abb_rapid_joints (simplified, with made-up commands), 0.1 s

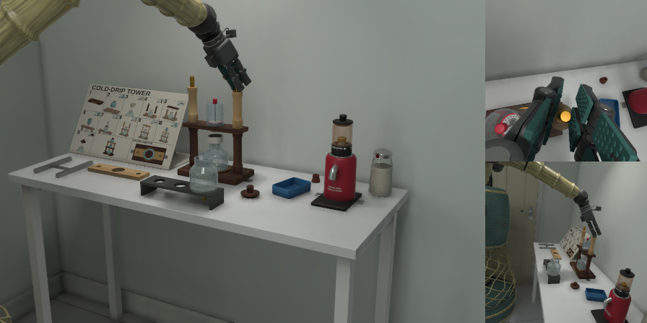R joints 133 20 42 86 109 43 46, 951 -87 306, 56 8 -83, 14 -99 0, 19. Torso joints 509. Camera 122 -1739 631, 43 85 -30, 89 -45 0
MoveAbsJ [133.0,20.3,42.0,85.9,109.4,42.9,46.0], v10, fine, tool0;
g_MoveTo 18.5;
Set_torso [509.3];

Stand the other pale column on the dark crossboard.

MoveAbsJ [134.1,20.8,42.2,86.8,109.6,43.5,46.1], v50, fine, tool0;
